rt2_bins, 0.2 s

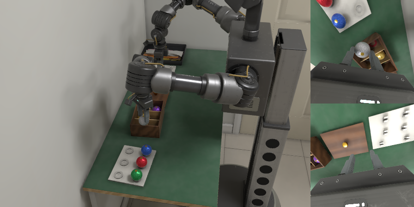R 496 -270 153, 0 0 -100, 2 -100 0, 45. L 487 160 137, 0 1 -100, 73 -68 0, 44. Base. Camera 140 1292 1120, 19 -77 -61, -98 -22 -4

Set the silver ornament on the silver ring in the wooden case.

0 128 128 128 128 128 128 151 123 105 128 128 128 128 158 128 128 128
